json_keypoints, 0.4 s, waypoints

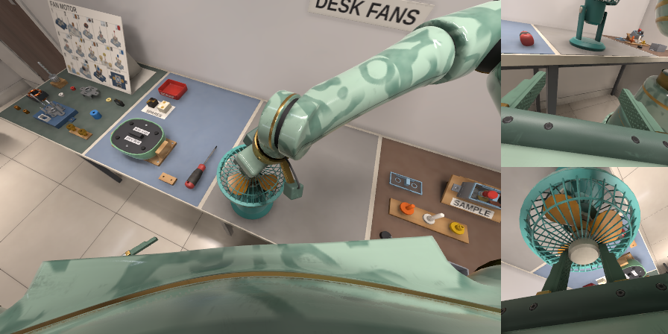R 333 -22 239, 28 22 -94, -61 79 1, 42. L 162 256 10, 54 -84 -7, -84 -54 -4, 110. Base. Camera 110 -4 623, 49 -3 -87, -6 -100 0
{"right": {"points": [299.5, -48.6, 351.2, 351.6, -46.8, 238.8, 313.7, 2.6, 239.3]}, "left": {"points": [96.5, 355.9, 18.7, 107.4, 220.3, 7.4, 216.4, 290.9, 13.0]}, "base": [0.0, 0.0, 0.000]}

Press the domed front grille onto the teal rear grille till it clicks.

{"right": {"points": [299.9, -48.2, 340.0, 348.7, -42.7, 227.5, 316.8, -1.0, 227.9]}, "left": {"points": [96.8, 356.0, 18.5, 107.7, 220.4, 7.2, 216.7, 291.0, 12.7]}, "base": [0.0, 0.1, 0.000]}
